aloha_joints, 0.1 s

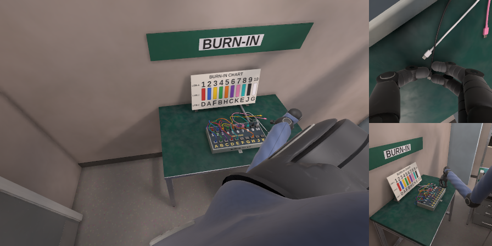R joints 7 14 72 84 12 -88 -23, 311 -956 6, 10 -18 -98, 46 -86 21, 4, tips 0 -14 159, 15 12 160, -15 12 161. Torso joints 943. Base. Head -35 50. Camera 116 -53 954, 52 -36 -77, -57 -82 0
[0.129, 0.245, 1.258, 1.472, 0.210, -1.531, -0.403, 0.02, 0.000, -0.014, 0.159, 0.015, 0.012, 0.160, -0.015, 0.012, 0.161, 0.943, 0.000, 0.000, 0.000, -0.610, 0.874]

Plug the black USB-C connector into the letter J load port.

[0.130, 0.243, 1.260, 1.471, 0.209, -1.526, -0.404, 0.01, 0.000, -0.015, 0.158, 0.015, 0.009, 0.160, -0.015, 0.011, 0.160, 0.943, 0.000, 0.000, 0.000, -0.607, 0.873]
